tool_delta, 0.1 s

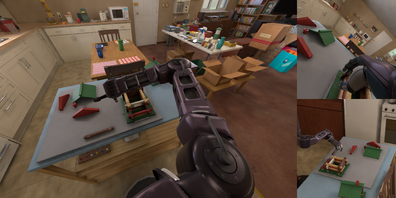R -190 407 407, -4 99 13, -35 -14 93, 25, tips 13 20 104, 20 58 105, 5 59 105, -8 34 55, -18 33 50. Base. Head -42 45. Camera 1365, 0 71 70, 100 0 0

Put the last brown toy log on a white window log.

R541465496505500500501t500501500i500499500m500499500r501500499l500500500 B500500500 E499500
